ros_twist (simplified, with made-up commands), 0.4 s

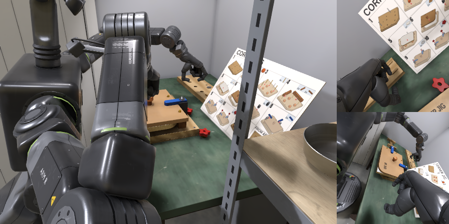R 242 -181 224, 0 0 -100, 34 94 0, 35, tips 15 12 124, 15 81 125, 6 43 75, -10 40 67, -21 39 59. L 568 235 108, -1 -1 -100, -99 15 1, 20, tips 17 -22 106, 17 -72 107, 6 -44 74, -10 -40 66, -21 -40 59. Base. Camera 162 -696 492, 26 84 -47, 96 -29 1

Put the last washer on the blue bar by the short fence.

right_twist: {linear: {x: 0.001, y: 0.001, z: 0.000}, angular: {x: 0.00, y: 0.00, z: 0.00}}
right_gripper: {position: 0.035}
right_thumb: {thumb_x: 0.000, thumb_y: 0.000, thumb_z: 0.000}
right_index: {index_x: 0.000, index_y: 0.000, index_z: 0.000}
right_middle: {middle_x: 0.000, middle_y: 0.000, middle_z: 0.000}
right_ring: {ring_x: 0.000, ring_y: 0.000, ring_z: 0.000}
right_little: {little_x: 0.000, little_y: 0.000, little_z: 0.000}
left_twist: {linear: {x: 0.181, y: 0.145, z: -0.041}, angular: {x: 0.01, y: -0.02, z: 0.14}}
left_gripper: {position: 0.020}
left_thumb: {thumb_x: 0.000, thumb_y: 0.000, thumb_z: 0.000}
left_index: {index_x: 0.000, index_y: 0.000, index_z: 0.000}
left_middle: {middle_x: 0.000, middle_y: 0.000, middle_z: 0.000}
left_ring: {ring_x: 0.000, ring_y: 0.000, ring_z: 0.000}
left_little: {little_x: 0.000, little_y: 0.000, little_z: 0.000}
cmd_vel: {linear: {x: 0.000, y: 0.000}, angular: {z: 0.000}}
